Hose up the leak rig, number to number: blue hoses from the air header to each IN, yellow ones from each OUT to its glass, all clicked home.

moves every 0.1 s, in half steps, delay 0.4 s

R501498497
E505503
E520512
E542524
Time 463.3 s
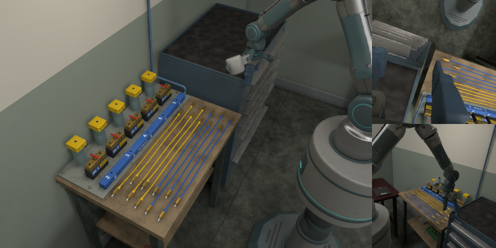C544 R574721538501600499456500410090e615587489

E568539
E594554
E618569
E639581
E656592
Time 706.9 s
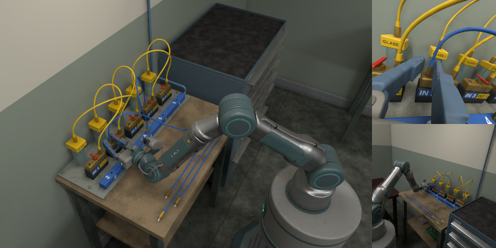C544 R429740472423500564564500577031e543668430

R545492466
R578484444491502505500
R602476438475510510500
R608474461459522516500
R607482500445534525500
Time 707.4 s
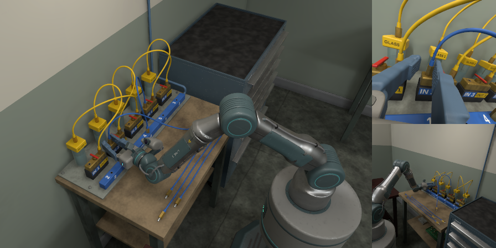C544 R431739471423500564564499577031e543667429

R595492534440542531500
R582498547441548536500
R571500551444550537500
R565502551445552540500
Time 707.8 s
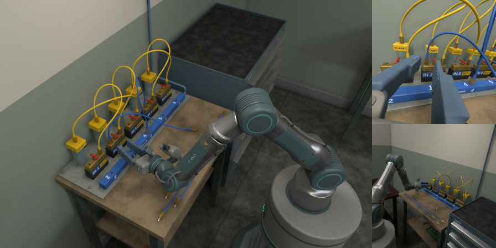C544 R451735461429507570570520569031e553656421

R560502550448552540500
R555500546452552544500
R554502545455554544500
R552500542456556543500
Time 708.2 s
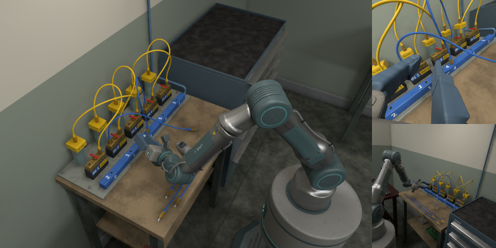C544 R467735470450523583575560528031e561649421

R550502538457556542500
R546500537459556544500
R547502537462556544500
R546502535464558544500
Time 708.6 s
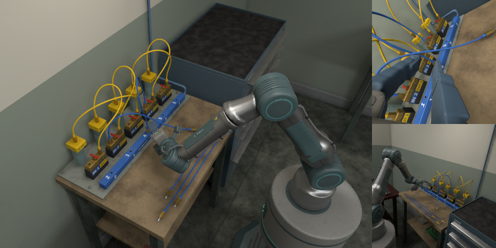C544 R478736479473540587552582478031e565645425

R546502532467560543500
R544500534466562544500
R542500533469562543500
R543500534469564540500
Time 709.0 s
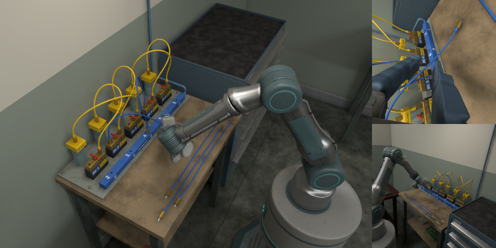C544 R487737487491559580508581442031e569642430

R542502532471564539500
R541500532471566538500
R542500530473566537500
R541500532474568536500
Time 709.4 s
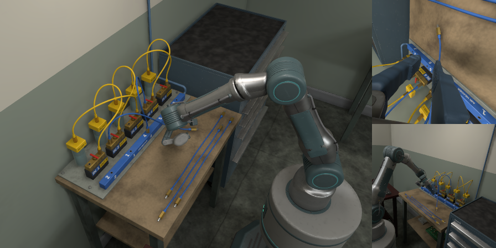C544 R496737493503575566456560433031e574639436

R542498533476568534500
R541498533475570533500
R542498532474570532500
R543498535475570529500
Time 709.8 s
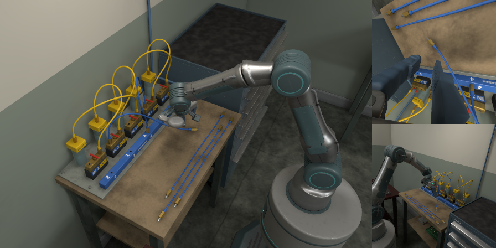C544 R504738500508588546416531456031e579637443

R544498535476572527500
R543498536476572526500
R545498539477572527500
R548498540477574525500
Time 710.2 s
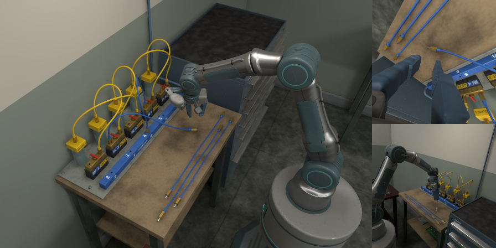C544 R513738507504597526400504501031e585635449

R547498541479570523500
R544496540480562518500
R535496531485546513500
R521496517492526508500
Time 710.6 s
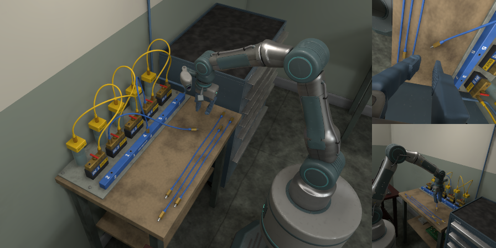C544 R522738515494599509415490552031e592634454

R507498505499510504500
R502498499
hold
hold
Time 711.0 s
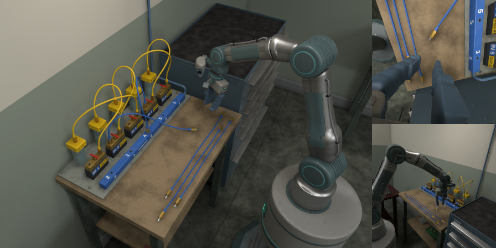C544 R529738522483599500444491582031e598633458

hold
R501496498500500500500
hold
hold
hold
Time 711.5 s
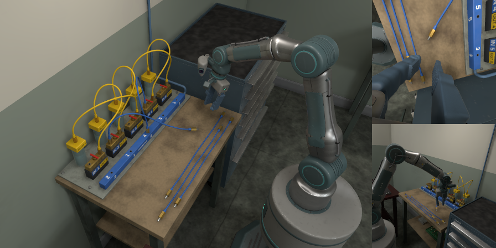C544 R530738523482598501446490584031e599633458

hold
hold
R499498496
R500498494
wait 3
R484518483500510500500
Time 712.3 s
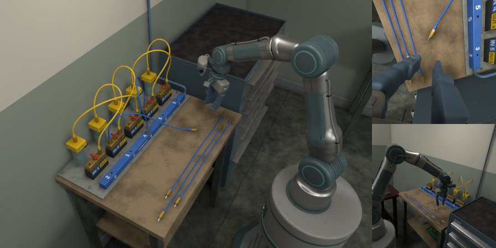C544 R530738522482598500446490584031e599633458

R468540466499520502500
R454556455500530502500
R455554453500534502500
R463546460498526502500
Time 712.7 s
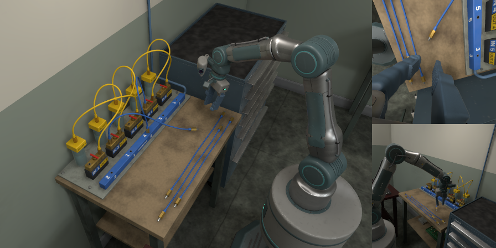C544 R530738522482598501447490584031e599633458

R474532470500516502500
R484518484500510502500
R493506491
hold
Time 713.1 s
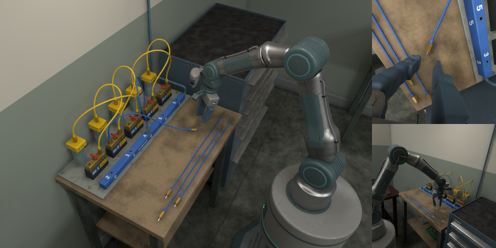C544 R520750513482598504466490593031e593635458

hold
hold
hold
hold
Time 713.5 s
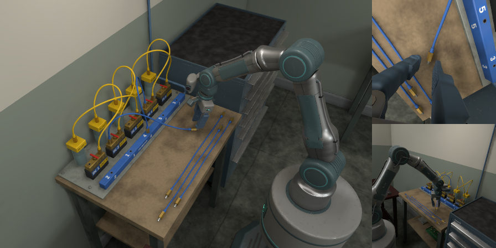C544 R517754511482598505471490595031e590636458

R479510489500500502491
R456524480500498502500
R447536477
R454540484
R471538491
R487532496
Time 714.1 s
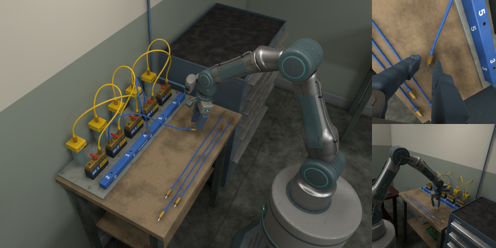C544 R515755509481598504471490595031e589636458

R496516499
hold
hold
hold
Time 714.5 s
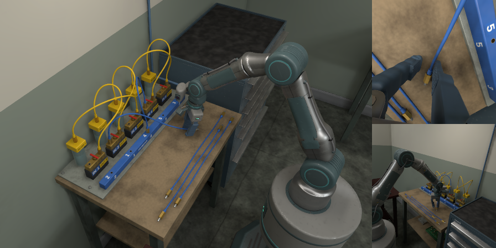C544 R506764507482598504470490595022e580641460

hold
R500502498500500500479
hold
hold
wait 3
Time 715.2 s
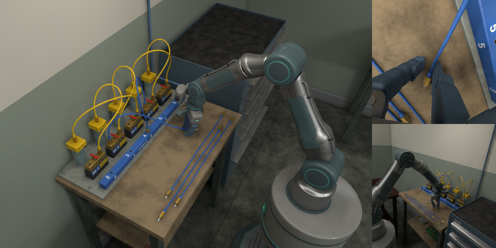C544 R506765507481598504471490595022e579642461

hold
hold
R500494500
R500482500
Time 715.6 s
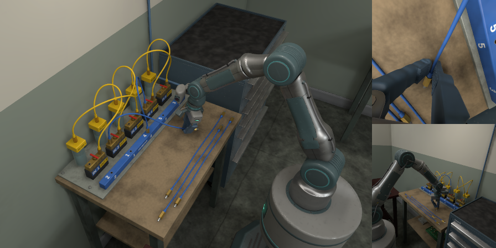C544 R506765507481598504471490595008e579642461

R500464498
R499452496
R497458495
hold
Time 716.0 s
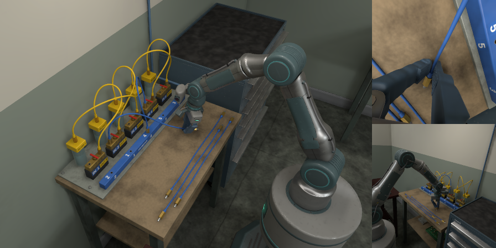C544 R506765507482598504470490595008e579642461

hold
R500498500
hold
R501496496
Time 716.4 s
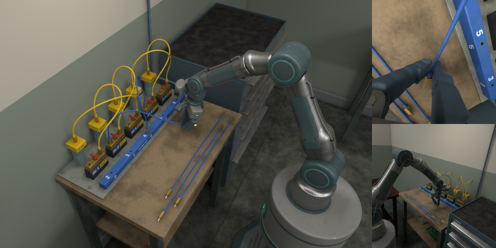C544 R505757506481598504471490595008e582640459

R484484468494496507500
R463466431487492514500
R447450402475488522500
R439444388464484532500
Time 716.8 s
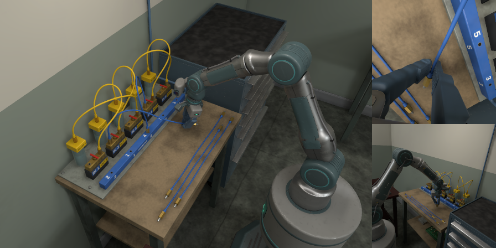C544 R505757507481598504471490595008e582640459

R437444387457484542500
R438442387455486550500
R440442392457490554500
R439442398460494555500
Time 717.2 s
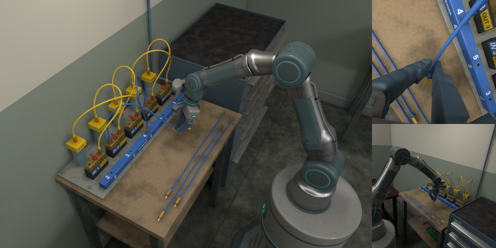C544 R497750492471595491466498594008e584638455

R440442402467498555500
R437446407474502555500
R427456413481508555500
R412470422486512553500
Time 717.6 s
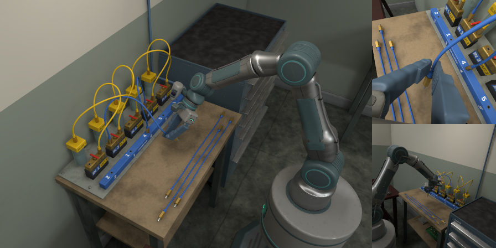C544 R484739469443574463456511589008e586636453

R396492441494518548500
R383512460502522542500
R377528473505524536500
R377532478507522529500
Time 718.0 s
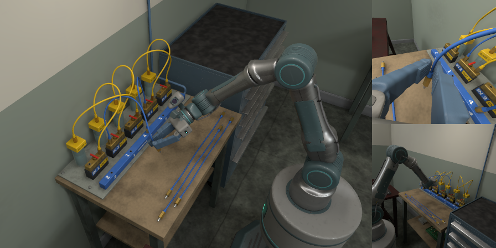C544 R469729451420540455455509589008e584636450

R397524480506514517500
R424514481
R456504487501502502500
R479502494
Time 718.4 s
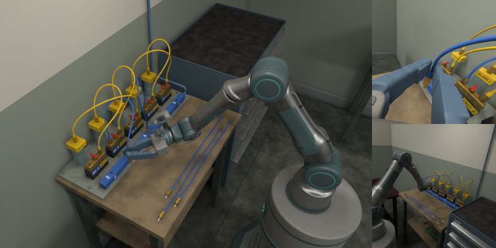C544 R444732443407517468467497594008e566646447

R494500498
hold
hold
hold
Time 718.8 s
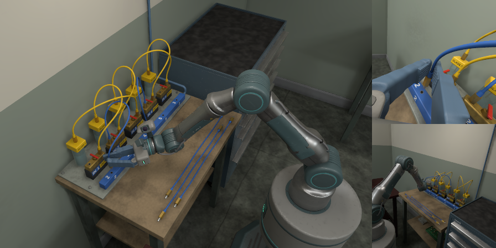C544 R430735439405512472471493596008e554656444

hold
hold
hold
R503496503
R503496505
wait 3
R504510499
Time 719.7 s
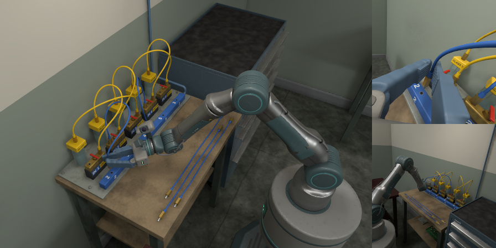C544 R429736439405512473472493596008e553657444

R505524497
R505526497499502502500
R502520499
R502516501500500500500
R501516502
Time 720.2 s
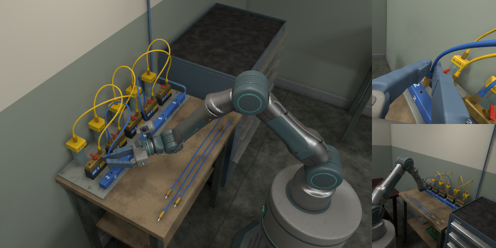C544 R430737440405512473472493596008e553657444

R501512502501500498500
hold
hold
R502518501
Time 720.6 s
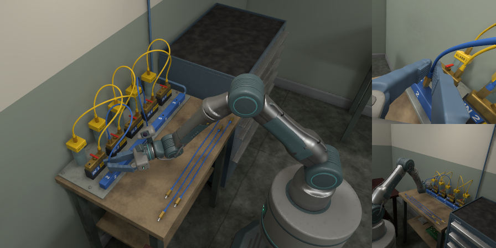C544 R430742439404512473472493596008e550660444

R502526501503500497500
R502534501503500495500
R502540501502500492500
R502550501
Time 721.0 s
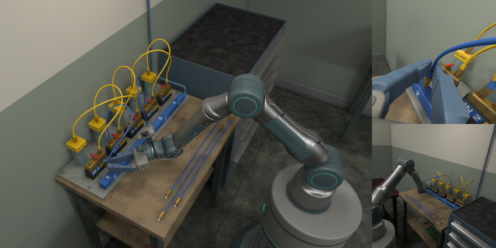C544 R430742439404512473472493596007e550661444

R502556501502500492500
R502556501
hold
hold
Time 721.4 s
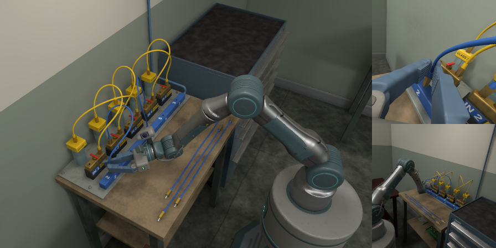C544 R429743439405512473472493596007e549662444

R502546501
R502530501502502494500
R504514501501502498500
R504504501500500500500
R504494501
R504492501502500501500
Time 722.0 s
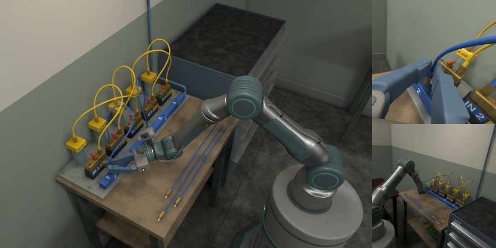C544 R430745439405512473472493596007e548663445

hold
hold
R504492501501500502523
hold
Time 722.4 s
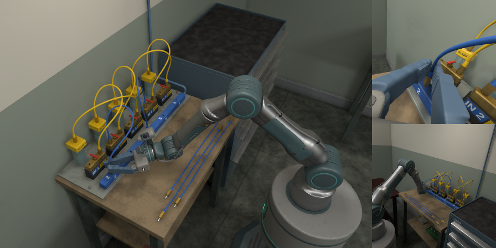C544 R430745439405512473472493596008e549662445

hold
R504494501500500500500
hold
hold
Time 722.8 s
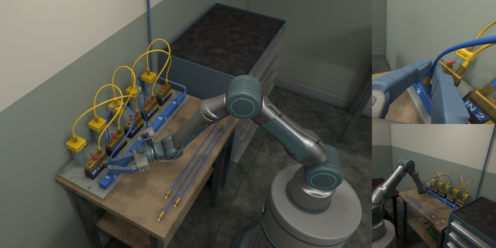C544 R430745439404512473472493596008e549662444

R508498502
R538490512
R574482524
R606474543502498494500
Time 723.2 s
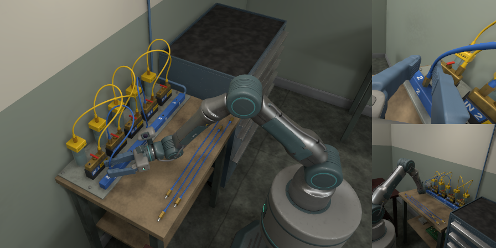C544 R430744439404511473472493596031e549661445

R619474557505496489500
R621484574509492484500
R615500586512488480500
R610510596517486476500
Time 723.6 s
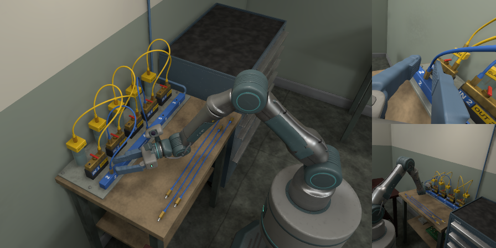C544 R440742443404512473472492596031e553657446

R610514599521484473500
R610516599526482473500
R611518602531482471500
R611518603537482469500
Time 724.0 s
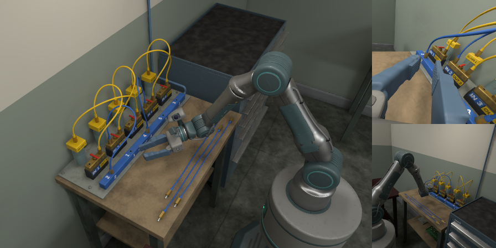C544 R464740458408525469465490593031e569646454

R613516602541480466500
R613518604544480463500
R613518605549482460500
R611516606550482460500
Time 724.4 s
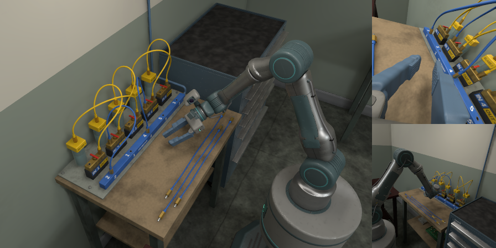C544 R486743478419548465451480585031e584640462

R612514608549484460500
R614514608545486461500
R614514606544488460500
R612512608541490462500
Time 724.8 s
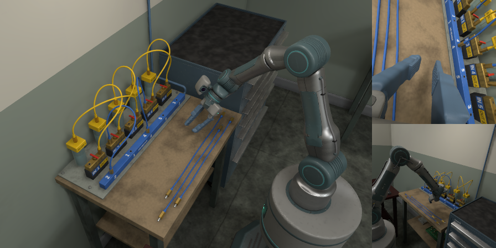C544 R510747499439575474434471569031e595636463

R608510603535494467500
R590506586527498474500
R567504564518502481500
R539502539511502488500
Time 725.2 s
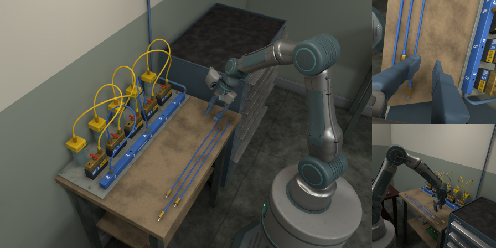C544 R533750521464593495420472552031e601634462

R520500518
R506498505504500497500
hold
R501498498
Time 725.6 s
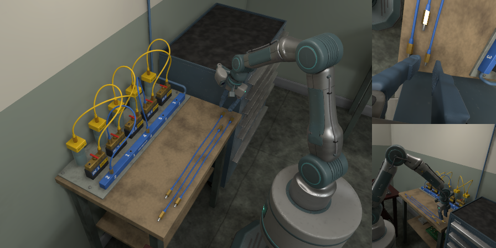C544 R550752537479597509415477547031e604634464

hold
hold
hold
hold
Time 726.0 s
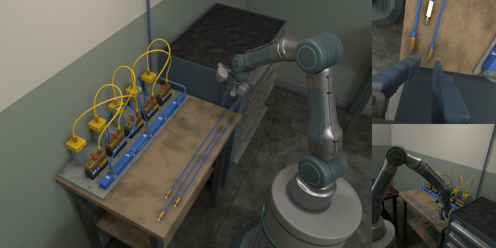C544 R551752538480597511414478547031e604634465

hold
R500498496
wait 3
R491516485500500500490
R483534474
R481548473
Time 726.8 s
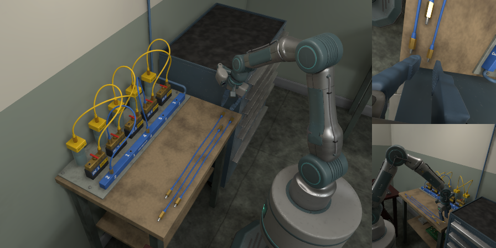C544 R551753538481597511414478547031e604634465

R487548480502502501500
R494544489
R500532494
R501516496
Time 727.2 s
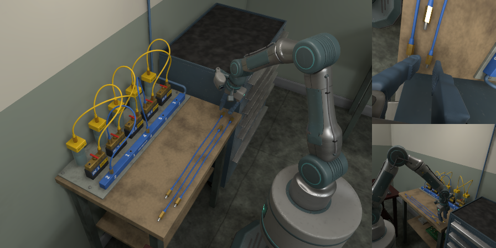C544 R548757535481598511414478547026e602635465

R501504498500500500500
hold
hold
R501504498500500500490
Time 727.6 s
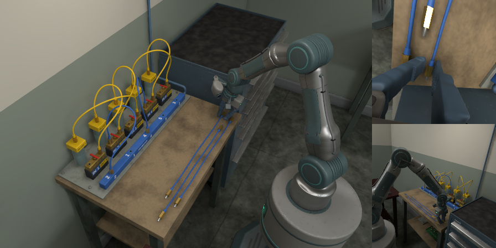C544 R547765533481597511415477547020e599637468

R501504498500500500490
R501504498500500500490
R501504498502500501493
R501504498503500499493
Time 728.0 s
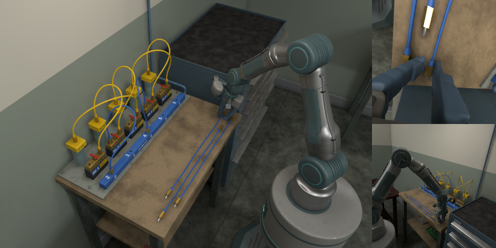C544 R547765533481598511415478547020e598637469

R501504498501500498494
hold
hold
R501502498
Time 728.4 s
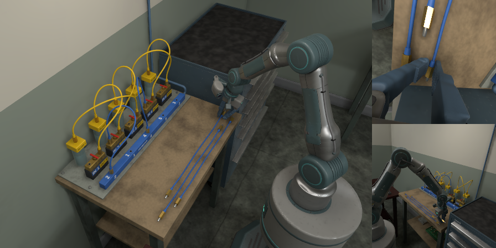C544 R547765533480597511415477547013e599637469

R501490498
R499476497
R498458495
R499454491
R498468493
